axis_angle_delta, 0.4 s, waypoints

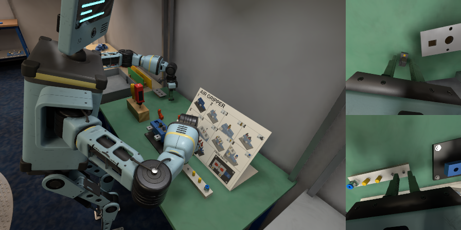R 442 -299 909, -1 1 -100, -22 98 1, 23. L 599 295 880, 0 -1 -100, 21 98 -1, 34. Base. Camera 165 -822 1578, 31 75 -58, 93 -36 3

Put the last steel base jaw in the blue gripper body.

right position: 0.0 0.0 0.0
left position: 0.0 0.0 0.0; gripper: 0.0
base: 0.0 0.0 0.0
